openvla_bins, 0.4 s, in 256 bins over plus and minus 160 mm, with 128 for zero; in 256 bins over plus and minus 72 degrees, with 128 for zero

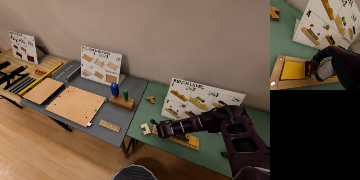R 208 255 702, 0 64 77, 79 -47 39, 21, tips 12 23 104, 20 56 105, 5 57 105, -8 34 52, -17 33 47. Base. Camera 1586, 0 -64 -77

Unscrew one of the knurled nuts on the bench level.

127 129 128 128 78 69 17 129 131 126 127 127 128 128 127 127 128 128 126 127 128 126 128 128 128
